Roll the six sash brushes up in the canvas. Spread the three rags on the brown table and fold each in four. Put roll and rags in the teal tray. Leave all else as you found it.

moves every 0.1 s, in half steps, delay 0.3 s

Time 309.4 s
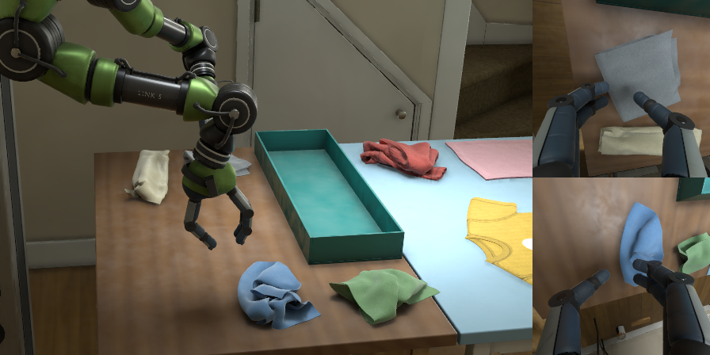C524 R485671568524597505595475519032t500475645i512524647m488524647e405589570 L468684730512599489513487402034t500526645i512475647m488475647e414590692

L499468420509512500500
L500472419508512498500
L499478418508514498500
L497480417506514499500
L497484417504514500500
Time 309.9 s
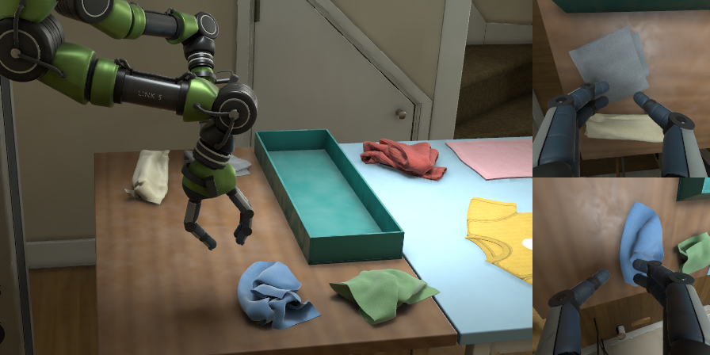C524 R485671568524597505595475519032t500475645i512524647m488524647e405589570 L468675713511599497504496400034t500526645i512475647m488475647e402591676

L499486416504512500500
L499490416504512500500
L499492416503512498500
L497494417502514499500
L496496415500514500500
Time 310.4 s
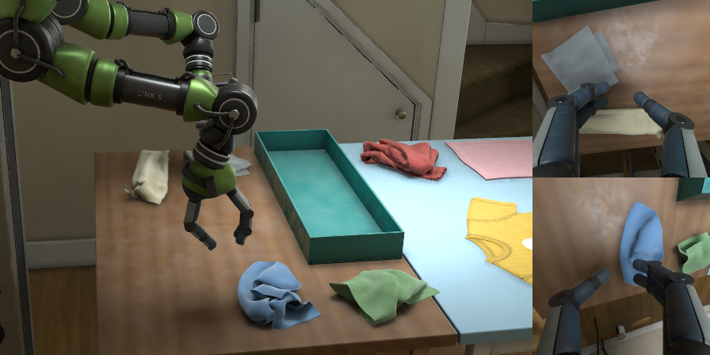C524 R485671568524597505595475519032t500475645i512524647m488524647e405589570 L468671695511599501494502400034t500526645i512475647m488475647e391590670

L499496416501514502500
L499498416501512502500
L499500416501512502500
L498500419500512500500
L497502430500512500500
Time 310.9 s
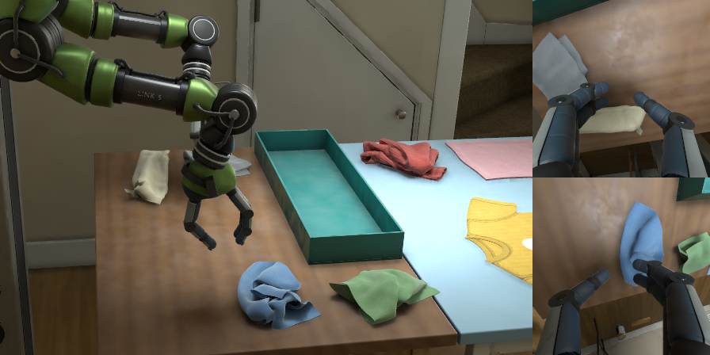C524 R485671568524597505595475519032t500475645i512524647m488524647e405589570 L467671676510599502484504401034t500526645i512475647m488475647e384589673

L498500448
L498500469500506500500
hold
hold
hold
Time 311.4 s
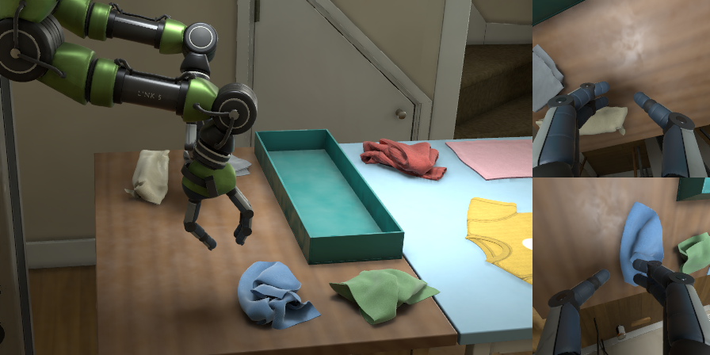C524 R485671568524597505595475519032t500475645i512524647m488524647e405589570 L467671662510599503477505403034t500526645i512475647m488475647e383589678

hold
hold
L498500501
L499500503
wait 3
R512500493500506500500
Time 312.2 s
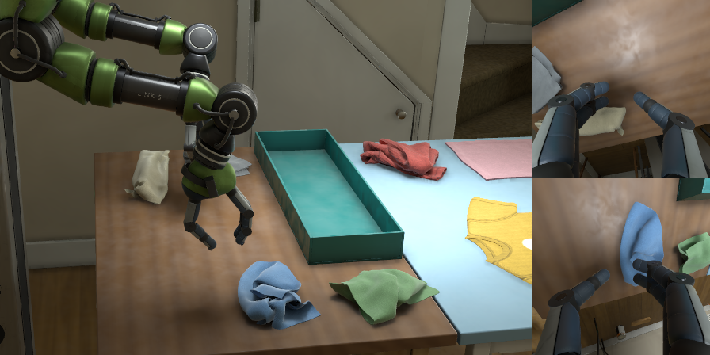C524 R485671568524597505595475519032t500475645i512524647m488524647e405589570 L467671661510599502476505403034t500526645i512475647m488475647e384589678

R527500487503510501500
R548502480506518499500
R563504474508524498500
R573506470508530498500
R575508469508532498500
R576512471510532497500
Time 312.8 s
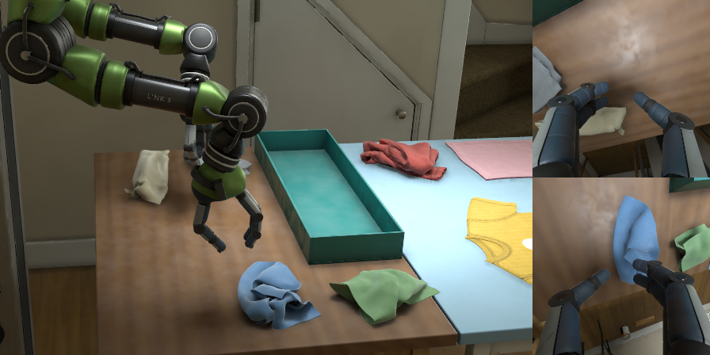C524 R493671565525597506596474509032t500475645i512524647m488524647e413591571 L467671661510599502476505403034t500526645i512475647m488475647e384589678

R575516474510532497500
R574520477510534497500
R571522479510534497500
R559522483510528497500
R544518489508522498500
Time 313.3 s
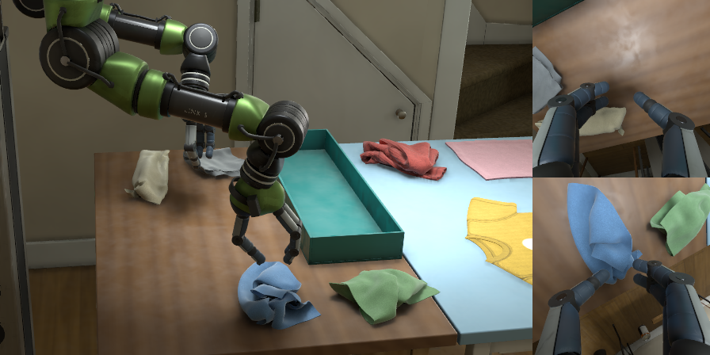C524 R510675559528596506595473482032t500475645i512524647m488524647e430591569 L467671661510599502476505403034t500526645i512475647m488475647e384589678

R525510495
R508502498502506499500
hold
hold
hold
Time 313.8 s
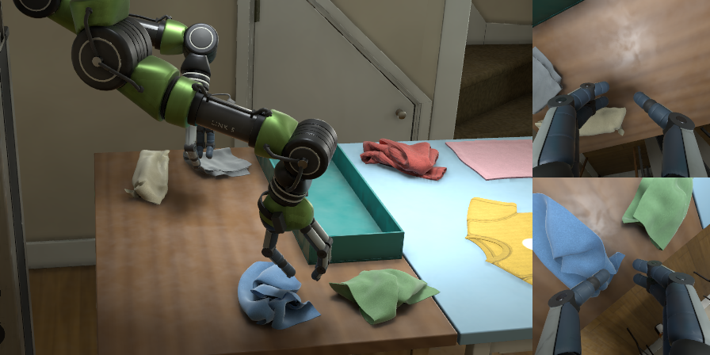C524 R520678556530595506591474467032t500475645i512524647m488524647e440590566 L467671661510599502476505403034t500526645i512475647m488475647e383589678

R500500500500506500500t500496500i500504500m500504500
R500502500503514501500
R500504500506522503500
R500504500509530504500
R500504500509534504500
